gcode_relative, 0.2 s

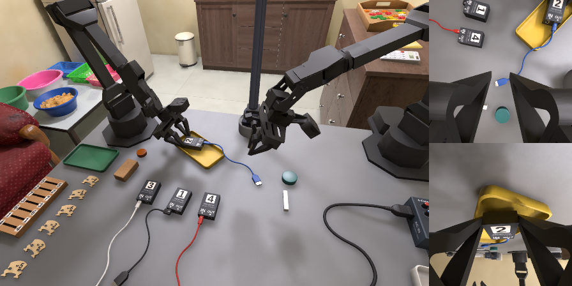R 117 -219 23, 8 57 -82, -99 12 -1, 44. L 235 19 133, 10 -39 -92, -99 -12 -6, 26. Camera 673 42 563, -71 -20 -68, -21 97 -7

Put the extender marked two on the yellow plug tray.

T1 G91 G1 X0.0 Y0.0 Z0.0 A0.0 B0.1 C-0.2 S59.1
